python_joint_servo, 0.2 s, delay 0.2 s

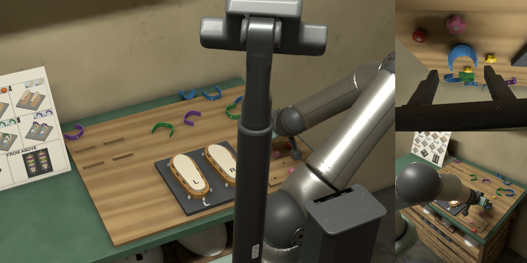R joints 87 48 59 132 27 -22 -84, 496 -240 73, 71 -9 -70, 0 99 -13, 67. Torso joints 542. Base. Camera -688 532 1141, 72 -33 -61, -43 -91 -1
arm.servo_j([1.510, 0.833, 1.035, 2.302, 0.469, -0.380, -1.459])
arm.gripper.move(0.067)
torso.move(0.542)
base.move(0.000, 0.000, 0.000)

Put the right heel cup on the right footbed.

arm.servo_j([1.418, 0.856, 0.991, 2.301, 0.450, -0.509, -1.471])
